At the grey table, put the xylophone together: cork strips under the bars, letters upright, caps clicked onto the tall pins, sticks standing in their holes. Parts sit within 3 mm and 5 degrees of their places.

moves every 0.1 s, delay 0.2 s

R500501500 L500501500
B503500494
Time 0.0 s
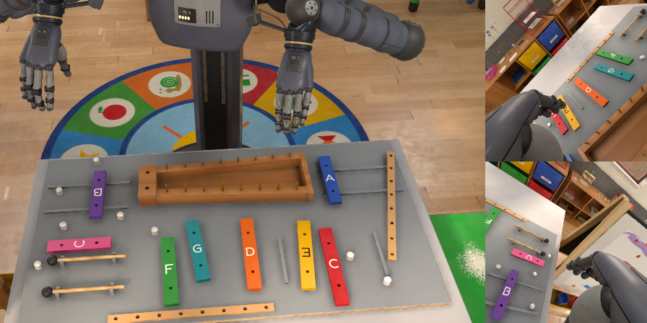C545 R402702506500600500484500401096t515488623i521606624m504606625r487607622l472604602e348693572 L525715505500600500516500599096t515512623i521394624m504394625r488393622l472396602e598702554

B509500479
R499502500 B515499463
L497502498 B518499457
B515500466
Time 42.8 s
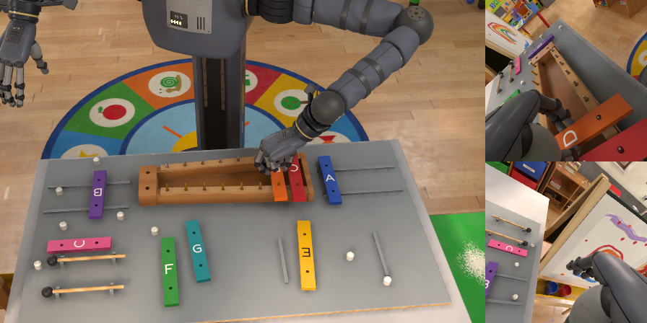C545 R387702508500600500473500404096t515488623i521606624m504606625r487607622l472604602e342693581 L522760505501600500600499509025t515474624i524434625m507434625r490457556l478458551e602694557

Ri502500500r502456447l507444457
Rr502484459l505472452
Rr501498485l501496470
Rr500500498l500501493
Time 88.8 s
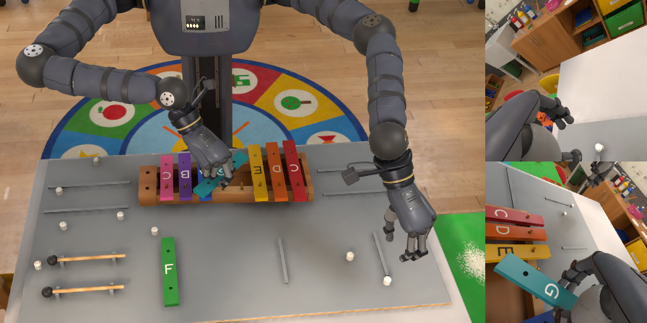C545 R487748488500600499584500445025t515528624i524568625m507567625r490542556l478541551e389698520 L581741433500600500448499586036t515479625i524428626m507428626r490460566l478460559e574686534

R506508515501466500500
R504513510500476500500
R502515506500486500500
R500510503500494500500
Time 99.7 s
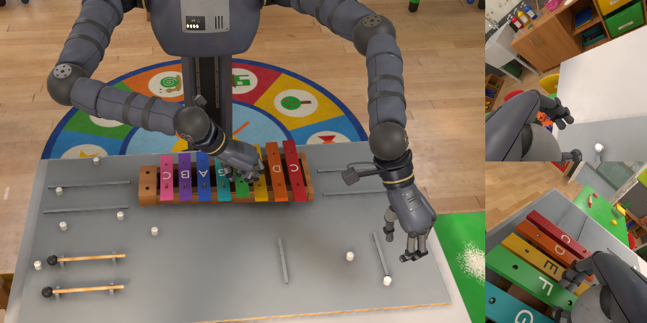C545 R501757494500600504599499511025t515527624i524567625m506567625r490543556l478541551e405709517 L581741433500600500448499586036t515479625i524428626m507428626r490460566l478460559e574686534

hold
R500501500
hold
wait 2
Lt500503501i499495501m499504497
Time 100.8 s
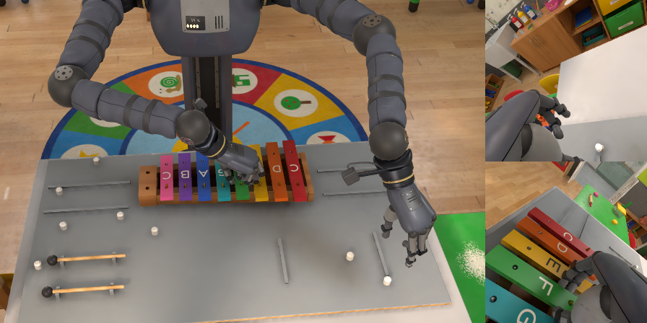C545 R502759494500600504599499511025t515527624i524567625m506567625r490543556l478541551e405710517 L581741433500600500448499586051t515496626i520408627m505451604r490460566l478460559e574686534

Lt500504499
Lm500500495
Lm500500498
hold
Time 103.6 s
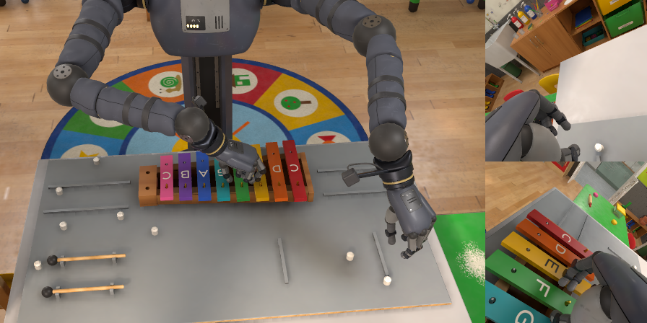C545 R501756494500600504599499511036t516521624i524571625m506573626r490543556l478541551e404709517 L581742433500600500448499586013t515473624i515434625m506457574r490460566l479461559e574686534

R443488501499501500500i500501500r500496505e451491516 L499509501
R437492502499501500500r500498506l501499506e447492522 L499509500
R436493502500502500500t500501500r500500504 L500512500
R436493501r500501503 L500514500
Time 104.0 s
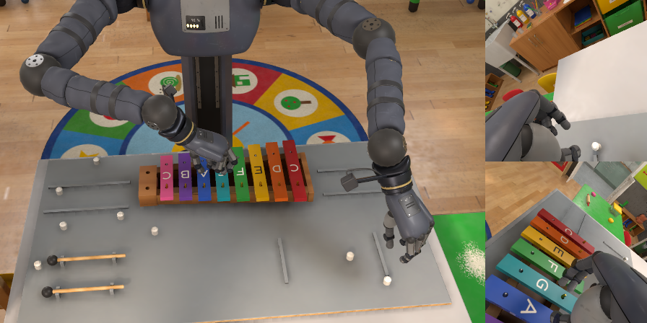C545 R481749494500600502600499510035t515521624i524571625m506572625r490540560l478540554e389705521 L581746433500600501448499586014t515473625i515433625m506456574r490460566l478461560e574688534

R436494501500501501500r500500502l500500502 L501517500499500499500
R436493501500501501500r500500502l500500502 L500517500
R436493502500502500500r500500502e463491535 L500517500500500500500
R436494502e467490535 L500517500
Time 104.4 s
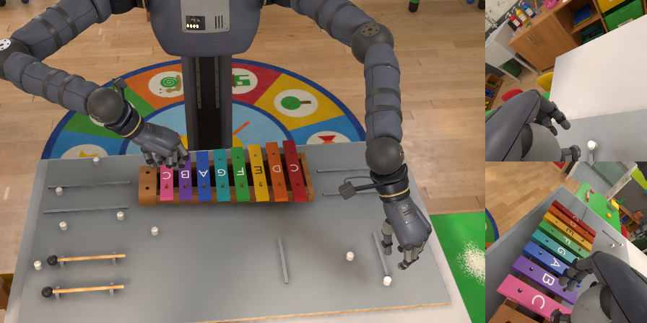C545 R454746494500600502600499507035t515522624i524571625m506572625r490540564l478539558e368704533 L581752433501600500449500586014t515473625i515433625m506456574r490460566l478461560e574691534

R436493501500501501500e471491535 L500516500
R436493501500501501500e475492534 L500515501
R436493501500502501500e479491532 L501511500
R437494501 L501510500
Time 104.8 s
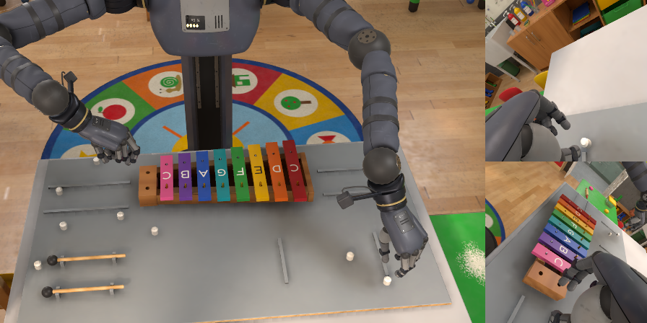C545 R427742494500600501600499505035t515522624i524572625m506572625r490541566l478539560e354701548 L581758433500600500449500586014t515473625i515433625m506456574r490460566l478461560e573695533

R439495501499501500500 L500508500
R445498501499501500500 L499509500
R459503501 L500509500
R475507500500501501500 L500508500
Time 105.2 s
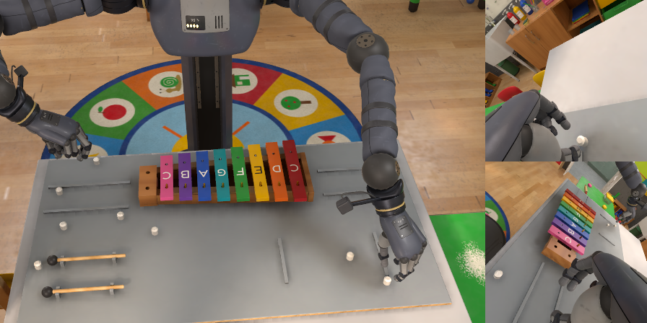C545 R400740495501600500600499503035t515522624i524572625m506572625r490541566l478539560e346698561 L581762433500600500448500586014t515473625i515433625m506456574r490460566l478461560e572697533

R489506500
hold
hold
L500509500
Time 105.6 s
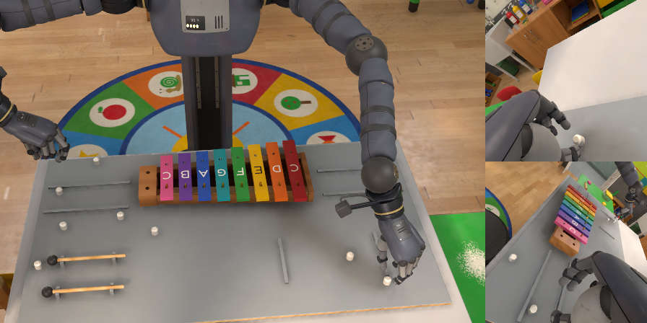C545 R391741495500600500600500502035t515522624i524572625m506572625r490541566l478539560e344698565 L581764433500600500449500586014t515473625i515433625m506456574r490460566l478461560e572698533

L500517500
L500518500
L501511500
L501506500
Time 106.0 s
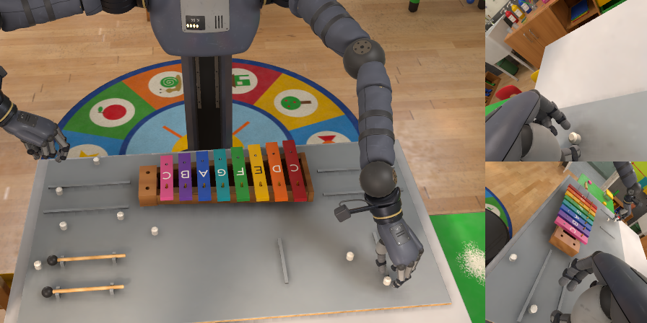C545 R391741495500600500600500502035t515522624i524572625m506572625r490541566l478539560e344698565 L581768433500600500449500586014t515473625i515433625m506456574r490460566l478461560e571700532

L500502500
hold
hold
Lt500494499i500503500
Lt500493499i501510500
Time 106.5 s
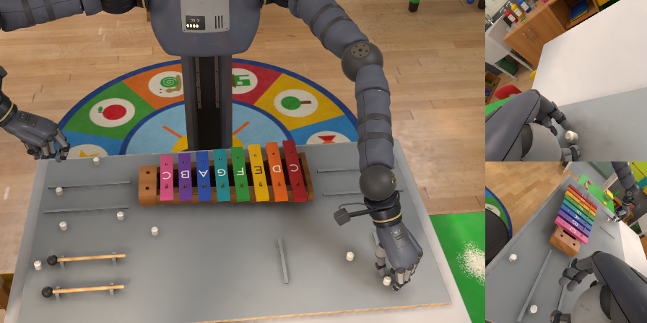C545 R391741495500600500600500502035t515522624i524572625m506572625r490541566l478539560e344698565 L581770433500600500449500586014t515473625i515433625m506456574r490460566l478461560e570702532

Lt500493500
Lt500496500i500505500
Lt500501500
Lt500496498i500504498m500500499r500500499l501500499
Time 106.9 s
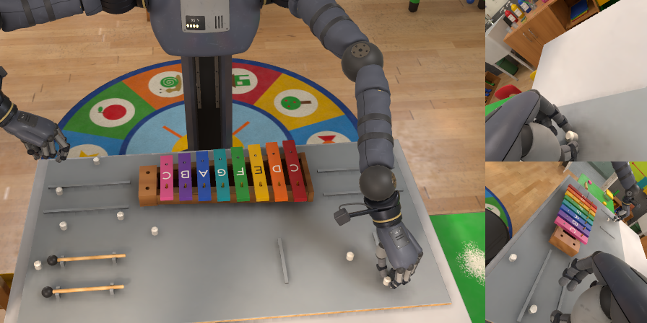C545 R391741495500600500600500502035t515522624i524572625m506572625r490541566l478539560e344698565 L581770433500600500449500586005t515468624i516439626m506457574r490460566l478461560e570702532

Lt500492497i501509497m500500497r500500497l501500497
Lt501490497i502509497
L500499500m500500497r500500497
L498491502m500500497r500500497l501500497e507486503
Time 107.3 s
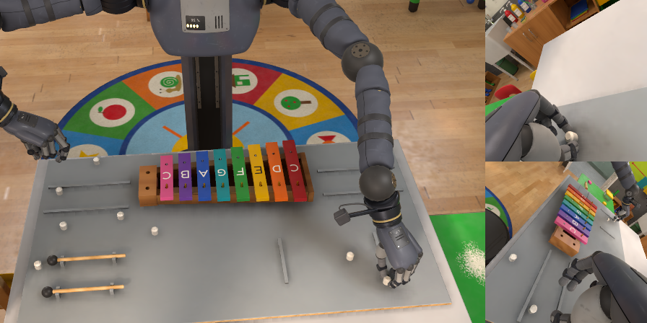C545 R391741495500600500600500502035t515522624i524572625m506572625r490541566l478539560e344698565 L581770433500600500449500586003t515467624i516441625m506456572r490460564l479461558e570702532

Re500497499 L495482507t500493498i500506498m500500497
L487480519t500494499m500500497r500500497
L478482530t500497499i500502499m500500497r500499497l500499498
L471487540i501503499r499499498
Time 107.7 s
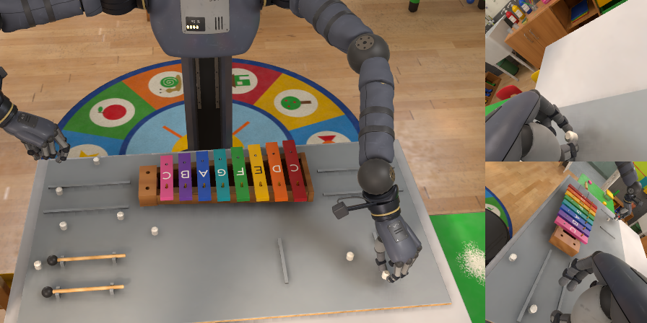C545 R391741495500600500600500502035t515522624i524572625m506572625r490541566l478539560e344698565 L579765435500600500449500586003t515467624i516441625m506456569r491460561l480461555e573697533

L465488547t501495499i501504499
L461489552t501494499i500506499m500500499r499499499l500499500
L460489554t501493498i500507498m500499498l500499499
L459489554t501492498i501508498r500499498
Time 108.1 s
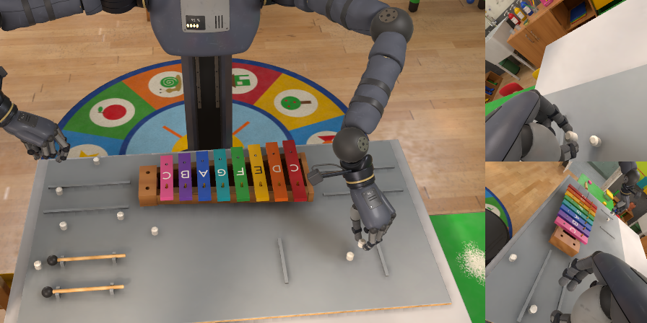C545 R391741495500600500600500502035t515522624i524572625m506572625r490541566l478539560e344697565 L566759452500600499448501586004t515467624i516441625m506456567r490459559l479460553e585686542

L459489553t501491497i501509497m500499498r500499498l500499498
L460490552m500500498e504488507
L461491551r500499499e500487503
L466495544r500499499e497491499
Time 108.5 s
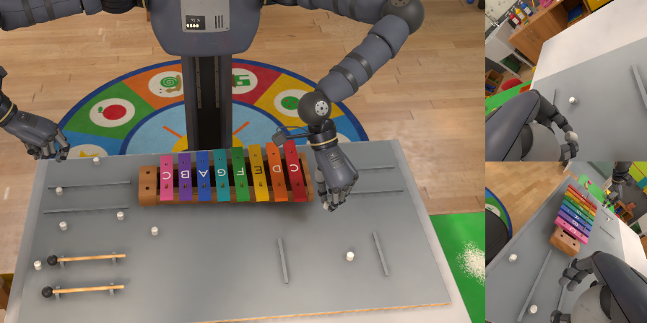C545 R391741495500600500600500502035t515522624i524572625m506572625r490541566l478539560e344697565 L548754475500600499448501586003t515467624i516441625m507455564r490458557l478458552e592681549

L475502532
L486505518
L494504507t501493499i501508498
Lt501496500i501505499
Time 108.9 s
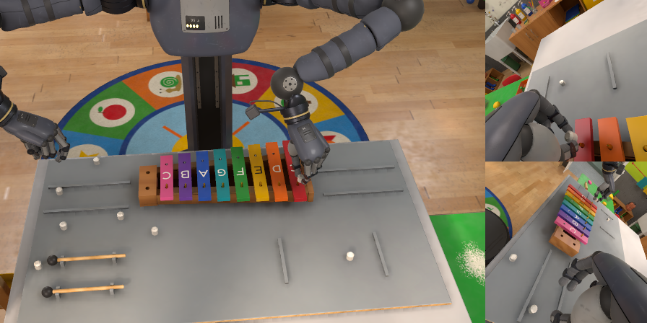C545 R391741495500600500600500502035t515522624i524572625m506572625r490541566l478539560e344697565 L536753491500600499448501586003t515466624i516441625m507455563r490457556l478458551e591678549

Lt501497499i501504499m500500502r500501502l501501502
Lt501496499m500500503r500501503
L500504500i500503499m500501503l501501503
L500509499m500501503r500500502
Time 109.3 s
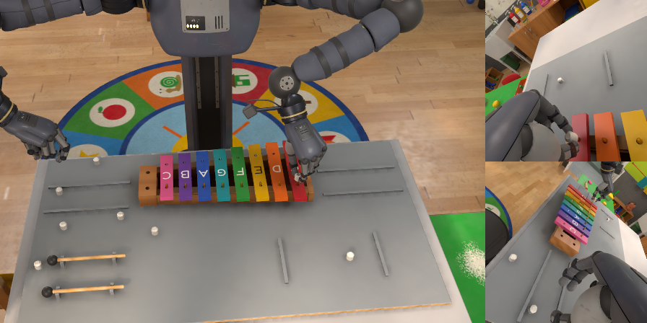C545 R391741495500600500600500502035t515522624i524572625m506572625r490541566l478539560e344697565 L535753492500600500448500586004t516467624i516441626m507455564r490458557l479459552e590678548

L501512499
L501510499
L500507500
hold
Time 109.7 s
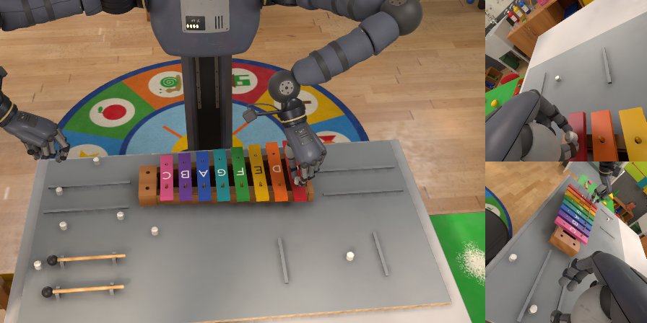C545 R391741495500600500600500502035t515522624i524572625m506572625r490541566l478539560e344697565 L535756492500600500449500586003t516467624i516441626m507457567r490458560l479459554e590680547

hold
hold
Lt500498499i500502499
Lt501500500i500500501
Lt500502500i500498500
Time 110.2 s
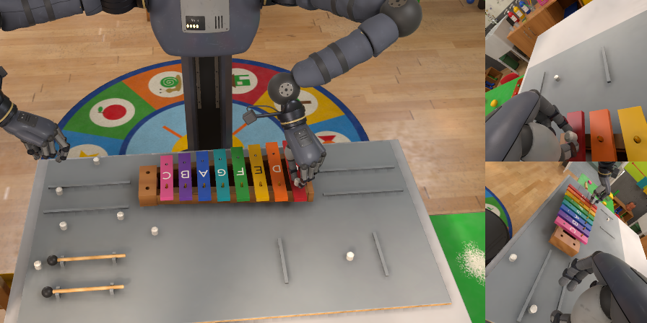C545 R391741495500600500600500502035t515522624i524572625m506572625r490541566l478539560e344697565 L535757492500600500449500586003t516467624i516441625m507457567r490458560l479459554e590681547

Lt500503500i500497500
Lt500504500i500496499
Lt500505500i499493500m500500502r500501502l500501501
Li499495500r500502503l500502503
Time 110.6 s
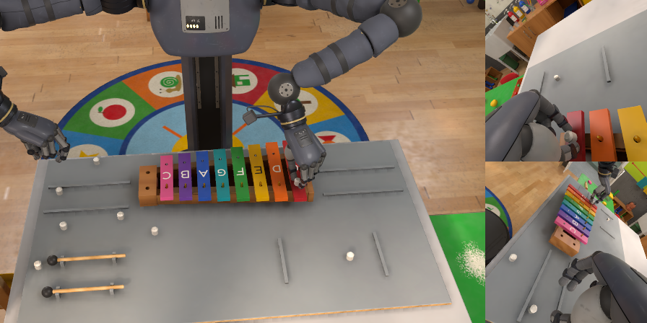C545 R391741495500600500600500502035t515522624i524572625m506572625r490541566l478539560e344697565 L535757492500600500449500586006t516469624i516439626m507456568r490458560l479459554e590681547

Lm500499503r500502503
Lm500500502r500501503l501501503
Lt499501500m500500502l500500502
L500495499m499500502r500500502
L501485499500501500500m499500502r500500502l500500501
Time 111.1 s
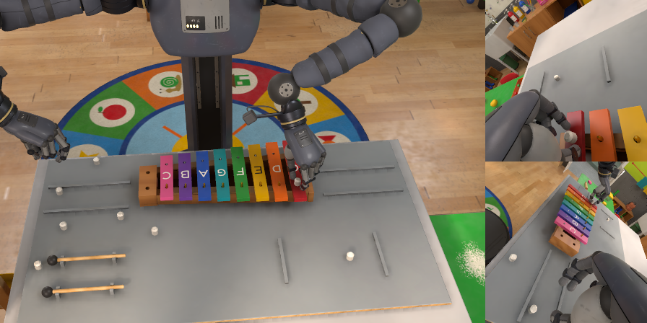C545 R391741495500600500600500502035t515522624i524572625m506572625r490541566l478539560e344697565 L535757492500600500449500586014t516473624i515433626m507456570r490460563l479461557e590681547

L502483495504506501500m500500502
L505489488510515504500m500500502e508489511
L506499483513519505500m500500502l500500501
L506505484512517504500
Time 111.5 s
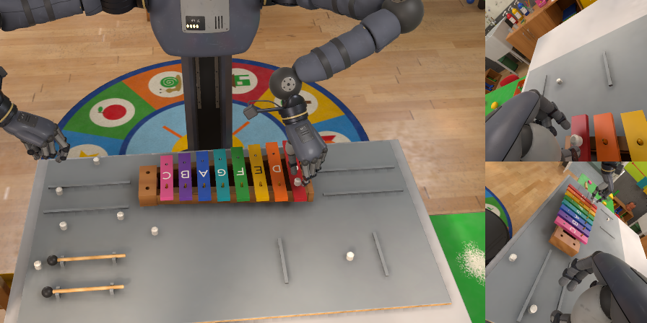C545 R391741495500600500600500502035t515522624i524572625m506572625r490541566l478539560e344697565 L535752491500600502452498587014t515474624i515433626m506457572r490460566l479461559e591679549

L503509490508512502500
L501507495503506501500
L500507499
L500509501
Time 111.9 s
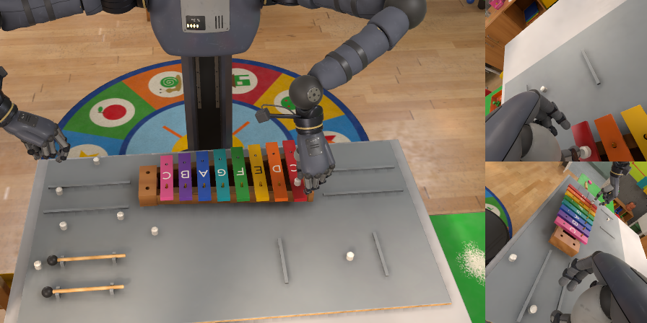C545 R391741495500600500600500502035t515522624i524572625m506572625r490541566l478539560e344697565 L538753486497598519474480594014t515474624i515433626m506457574r490460566l478461560e592678550

L501512501
L501517501
L501518501t501499501
L501518502t502499501
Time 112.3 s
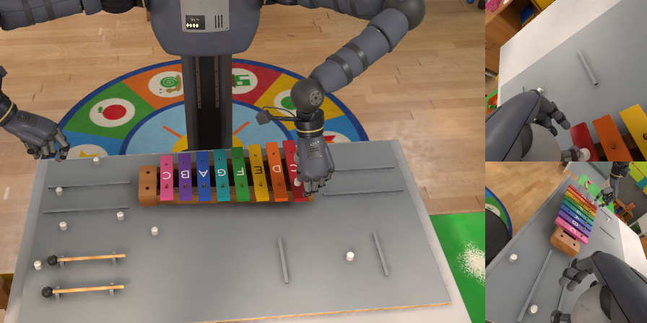C545 R391741495500600500600500502035t515522624i524572625m506572625r490541566l478539560e344697565 L537754485496598519475481595015t514475624i515433626m506457574r490460566l478461560e592679550

L502517503
Lt503501502
hold
L502513504t503501502
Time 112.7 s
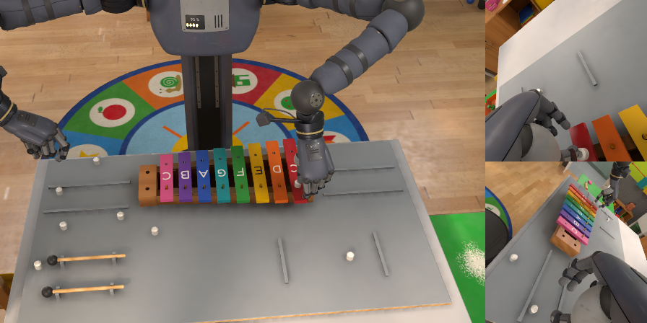C545 R390741495500600500600500502035t515522624i524572625m506572625r490541566l478539560e344697565 L537755484496598519475480595013t513473623i515433626m506457574r490460566l478461560e592680549

L502507504t504502502
L501502503t504503501
L501499502
L498496506495500499500e503493505
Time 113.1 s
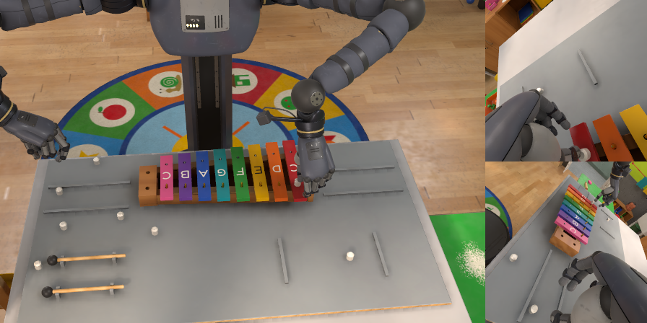C545 R391741495500600500600500502035t515522624i524572625m506572625r490541566l478539560e344697565 L538754485496598520475479595014t515474625i515433626m506457574r490460566l478461560e592680550

L495495515488500497500t500500499
L494499520485500497500t498499499
L495505516487500498500
L497511509492500499500t498500500
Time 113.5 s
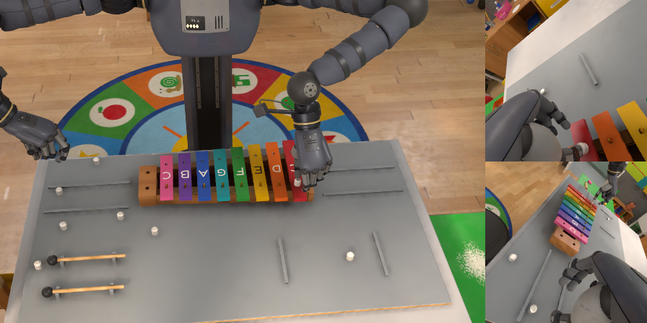C545 R391741495500600500600500502035t515522624i524572625m506572625r490541566l478539560e344697565 L536752489499600510475490596015t517474625i515433626m506457574r490460566l478461560e594678552

L498514503
L499512501
L500506500
hold
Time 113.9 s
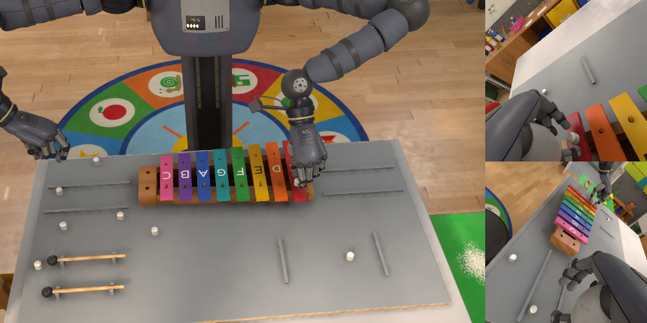C545 R391741495500600500600500502035t515522624i524572625m506572625r490541566l478539560e344697565 L535756492500600500475500597014t515474625i515433626m506457574r490460566l478461560e596681553

hold
hold
Lt500494500i501506500
hold
Lt500494500
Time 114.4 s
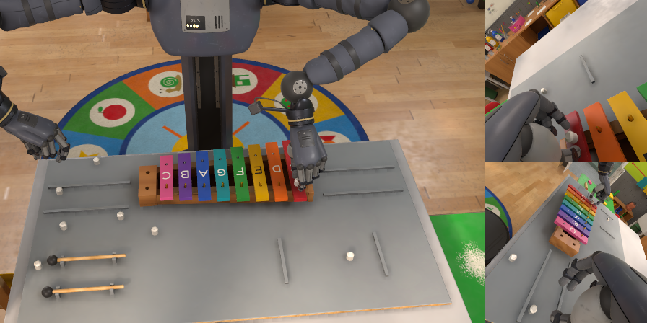C545 R391741495500600500600500502035t515522624i524572625m506572625r490541566l478539560e344697565 L535757492500600500475500597014t515474625i515433626m506457574r490460566l478461560e596682553

Lt500495500i500506500
Lt500495500i500505500
Lt500497499i500503499m500500499r500499500l501500499
Lm500500498r500499498l501499498
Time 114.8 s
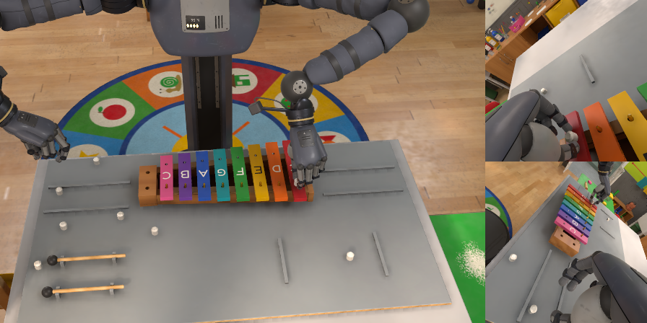C545 R391741495500600500600500502035t515522624i524572625m506572625r490541566l478539560e344697565 L535757492500600500475500597005t515468625i516440626m506457574r490460566l478461560e596682553

Lm500500497
L500501500r500500497l500499498
L500499500m500500498
L500498500
hold
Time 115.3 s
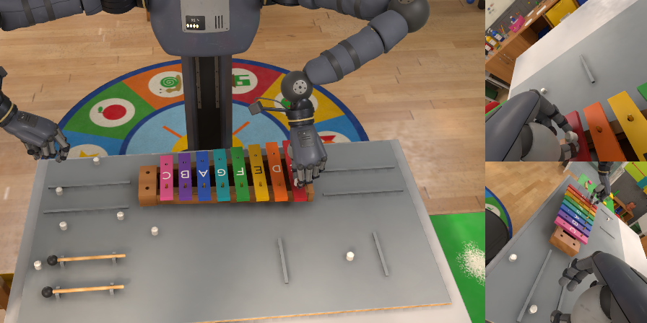C545 R391741495500600500600500502035t515522624i524572625m506572625r490541566l478539560e344697565 L535757492500600500475500597004t515468625i516440625m506456572r490459564l479460558e596682553

hold
hold
L502493498500501500500t500499500i500501500
L505487493500504500500t501500500i500501500
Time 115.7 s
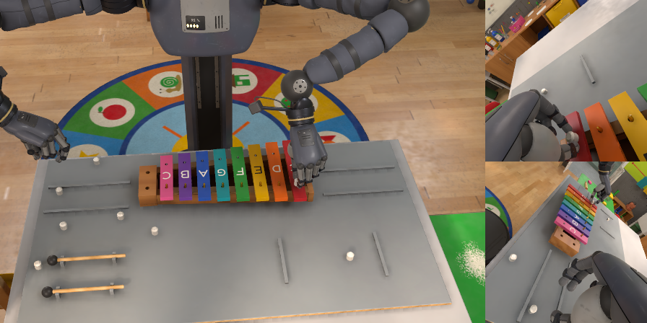C545 R391741495500600500600500502035t515522624i524572625m506572625r490541566l478539560e344697565 L535757492500600500475500597005t515468625i516440625m506456571r490460563l479460557e596682553

L513490479500510500500t500501500i500498500e507492510
L521500466500517500500t500503500i500496500e505495508
L527508456500522500500t499506500i499492500m500500502r500500502l500500501
L529512453500524501500
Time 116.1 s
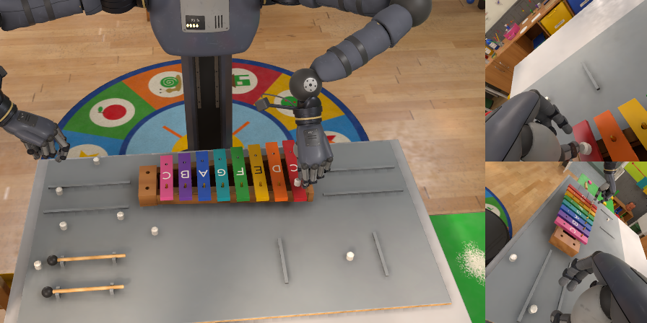C545 R391741495500600500600500502035t515522624i524572625m506572625r490541566l478539560e344697565 L539753486500600500485500599005t516469625i516440625m506456571r490460563l479460557e597680555

L529513455500523501500m500500502l500500502
L526512459500521500500m500500502r500500502
L524511461499519500500
L522511463499518500500l500501501
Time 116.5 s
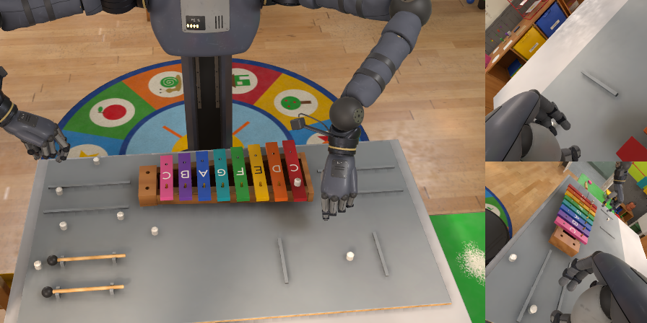C545 R391741495500600500600500502035t515522624i524572625m506572625r490541566l478539560e344697565 L551757467500600501518499598014t515474625i515433625m506456573r490460565l479460558e597681555

Re500500501 L522512465499518500500e487536484
L517514473499514500500e487537487
L512516483499510500500
L506510491
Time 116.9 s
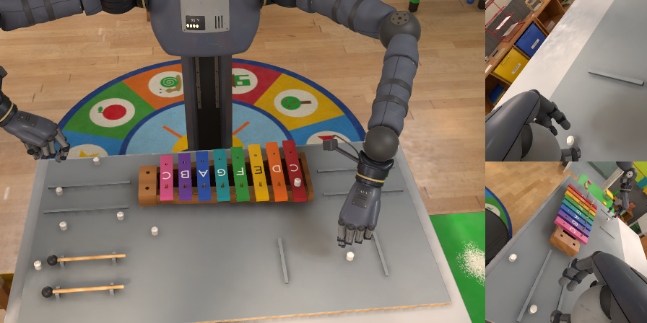C545 R391741495500600500600500502035t515522624i524572625m506572625r490541566l478539560e344697565 L560761452500600501543499590014t515474625i515433625m506456574r490460566l478461560e592692548

hold
hold
hold
L501510500
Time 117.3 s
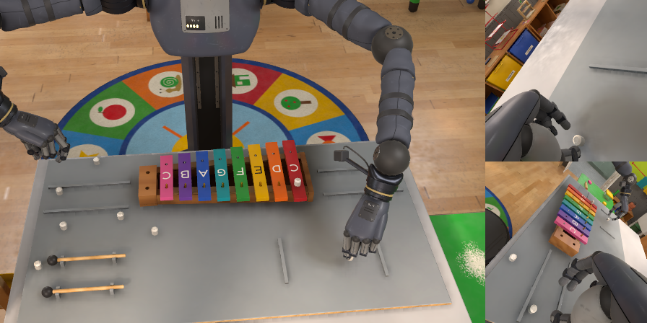C545 R391741495500600500600500502035t515522624i524572625m506572625r490541566l478539560e344697565 L563764448500600500548500588014t515474625i515433625m506456574r490460566l478461560e588699545

L501517500
L500517500
L500511500
L500506500
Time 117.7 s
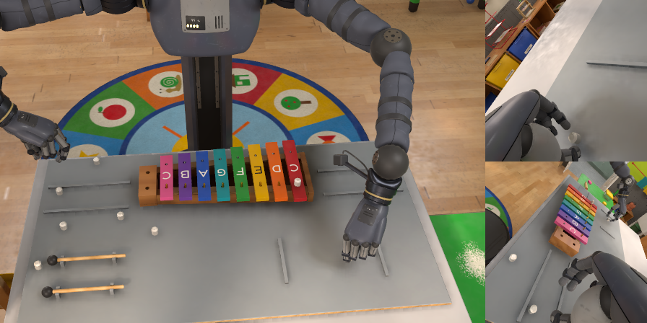C545 R391741495500600500600500502035t515522624i524572625m506572625r490541566l478539560e344697565 L563768449500600500548500588014t515474625i515433625m506456574r490460566l478461560e588701544

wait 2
Lt500499500
Lt500495500i500504500
Lt500494500i501510500
Lt500493499i500505500
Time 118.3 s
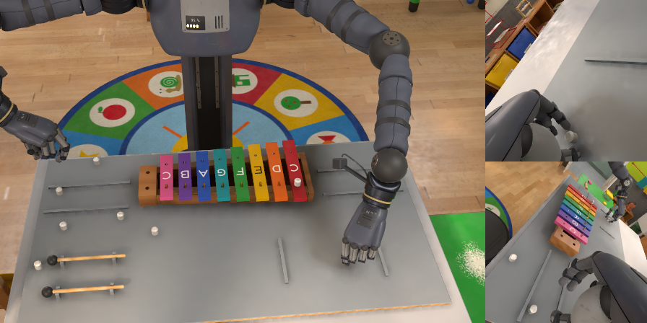C545 R391741495500600500600500502035t515522624i524572625m506572625r490541566l478539560e344697565 L563770448500600500548500588014t515474625i515433625m506456574r490460566l478461560e587703544

Lt500493499i500505500
Lt500494500i500503500
Lt500501500i500501500
Lt501497499i501504499m500500499r500500499l501500499
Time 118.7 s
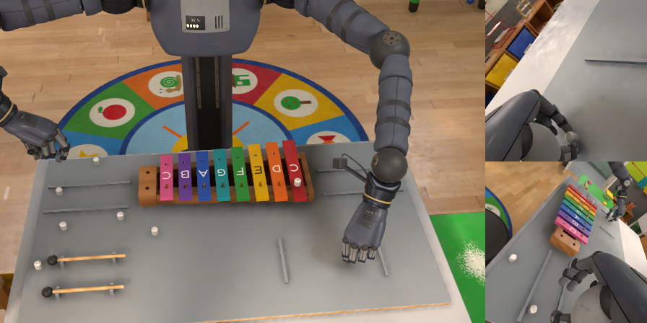C545 R391741495500600500600500502035t515522624i524572625m506572625r490541566l478539560e344697565 L563770449500600500548500588005t515468624i516440625m506456574r490460566l478461560e587703544

Lt501492497i501509497m500500497r500500497l501500497
L500500501t501490497
L498491503t501490497i502510497m500500497r500500497
L495481506m500500497r500500497l501500497
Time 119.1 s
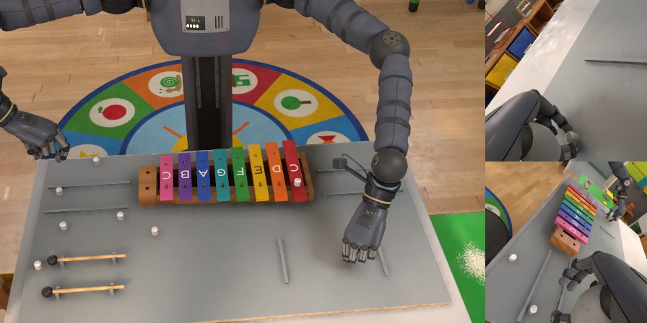C545 R391741495500600500600500502035t515522624i524572625m506572625r490541566l478539560e344697565 L563770448500600500548500588004t515468624i516441626m506456574r490460566l479461559e587703544

L484477518m500500497
L471480533m500500497r500500497
Re500500500 L462482543m500500497r499500497l500500498e520472521
L459484547
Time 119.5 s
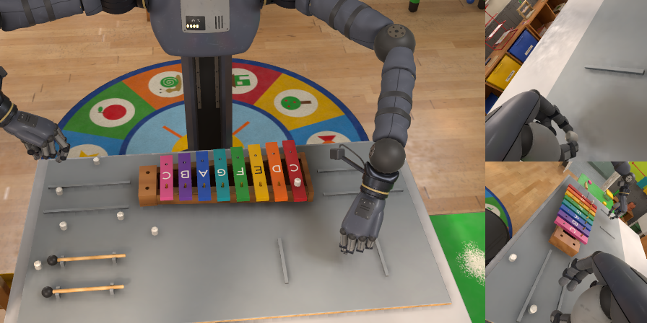C545 R391741495500600500600500502035t515522624i524572625m506572625r490541566l478539560e344697565 L560764452500600500548500588003t515467624i517442625m506456569r491460561l480461555e591698547

L457486549m500500497r500499497l500499498
L457487548
L458488547m500500497
L461490544r499499499l500499499
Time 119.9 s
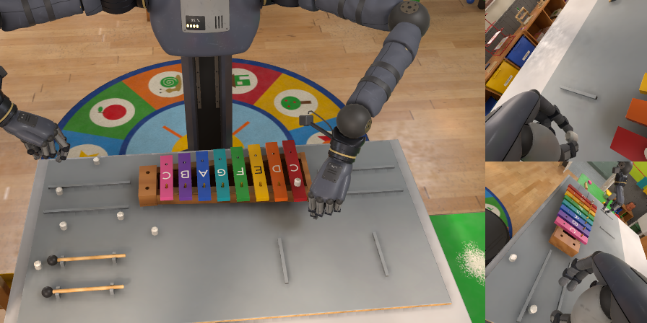C545 R391741495500600500600500502035t515522624i524572625m506572625r490541566l478539560e344697565 L543757471500600499548500588003t515467624i517442625m506456566r490460558l479461553e599689556

L470496534e500494501
L480503522
L490505511t502491498m500499499r500498499l500499499
hold
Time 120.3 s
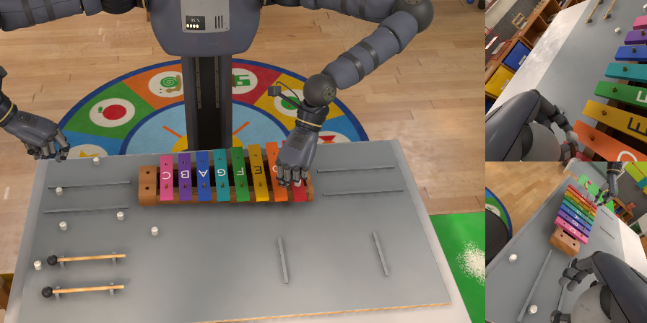C545 R391741495500600500600500502035t515522624i524572625m506572625r490541566l478539560e344697565 L527752489500600499548501588003t515467624i517442625m507456564r490459557l479459552e600686559

hold
L500501500
L499502500
L499506500
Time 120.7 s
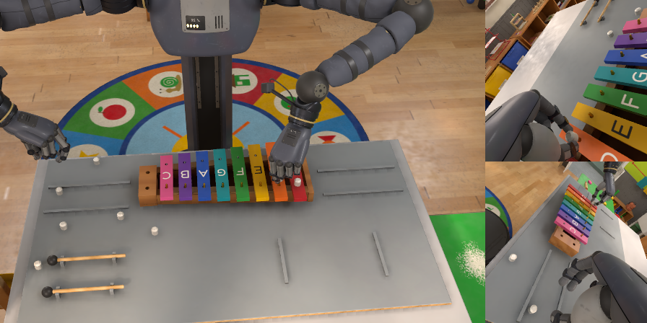C545 R391741495500600500600500502035t515522624i524572625m506572625r490541566l478539560e344697565 L524753491500600500548500588003t515467624i517442625m507455563r490457556l478458551e600686558

L500510499
L500511499
L500509500
L500506500
